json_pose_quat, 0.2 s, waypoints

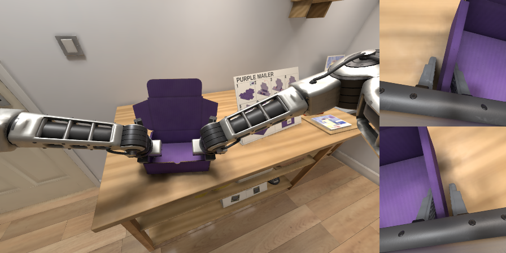R 456 -125 22, 49 -9 -87, -10 -99 5, 24. L 478 100 19, 48 2 -88, -5 -100 -5, 25. Base. Head -8 38. Camera 122 -12 425, 78 -11 -61, -14 -99 0
{"right": {"position": [0.456, -0.125, 0.022], "rotation": [0.034, 0.966, -0.040, 0.255], "gripper": 0.024}, "left": {"position": [0.478, 0.100, 0.019], "rotation": [0.019, -0.968, 0.031, -0.249], "gripper": 0.025}, "base": [0.000, 0.000, 0.000], "head": [-0.140, 0.665]}

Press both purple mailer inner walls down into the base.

{"right": {"position": [0.457, -0.131, 0.013], "rotation": [0.066, 0.961, -0.048, 0.264]}, "left": {"position": [0.479, 0.105, 0.000], "rotation": [0.045, -0.964, 0.020, -0.260], "gripper": 0.024}, "head": [-0.138, 0.663]}
